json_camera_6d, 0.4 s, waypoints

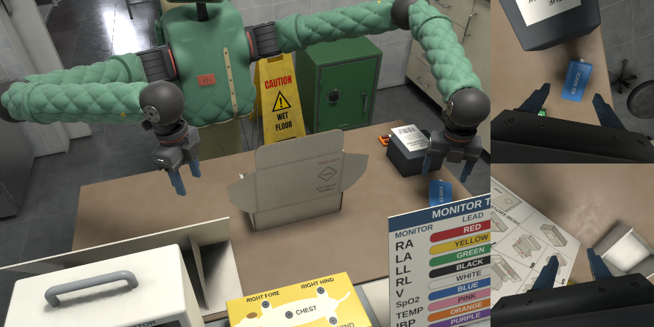R -131 41 901, 16 77 62, 44 -61 65, 55. L 523 28 1025, 7 75 66, 95 16 -28, 81. Base. Camera 832, -8 -74 -67
{"right": {"position": [-0.131, 0.041, 0.901], "rotation": [-0.882, -0.170, 0.440, 0.444, -0.613, 0.653], "gripper": 0.055}, "left": {"position": [0.523, 0.028, 1.025], "rotation": [0.313, -0.644, 0.698, 0.947, 0.156, -0.281], "gripper": 0.081}, "base": [0.000, 0.000, 0.000]}

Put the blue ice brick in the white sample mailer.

{"right": {"position": [-0.132, 0.040, 0.901], "rotation": [-0.882, -0.169, 0.440, 0.444, -0.615, 0.652], "gripper": 0.055}, "left": {"position": [0.529, 0.035, 1.025], "rotation": [0.335, -0.639, 0.692, 0.939, 0.167, -0.300], "gripper": 0.081}, "base": [0.000, 0.000, 0.000]}
